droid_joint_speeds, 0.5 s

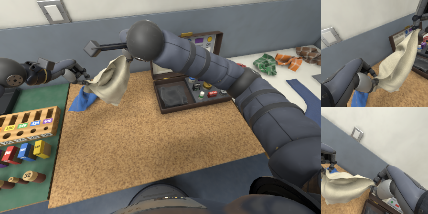R joints 70 14 -61 114 24 -97 65, 545 39 330, 33 13 -93, 92 15 35, 0, tips 16 40 123, 17 54 124, 7 45 63, -10 43 56, -22 42 51. L joints 61 68 -61 114 70 -46 43, 551 215 237, 8 -41 -91, -97 17 -16, 0, tips 15 -42 122, 17 -55 124, 7 -45 62, -10 -43 56, -22 -42 51. Torso joints 746. Base. Head -8 55. Camera 122 -10 626, 57 -8 -82, -14 -99 0

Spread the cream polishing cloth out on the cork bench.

[0.34, -0.09, -0.13, -0.07, 0.09, -0.13, 0.11, 1.00, 0.000, 0.000, 0.000, 0.000, 0.000, 0.000, 0.000, 0.000, 0.000, 0.000, 0.000, 0.000, 0.000, 0.000, 0.000, -0.18, -0.09, -0.08, -0.11, 0.19, 0.37, 0.15, 1.00, 0.000, 0.000, 0.000, 0.000, 0.000, 0.000, 0.000, 0.000, 0.000, 0.000, 0.000, 0.000, 0.000, 0.000, 0.000, 0.002, 0.000, 0.000, 0.000, 0.00, 0.00]
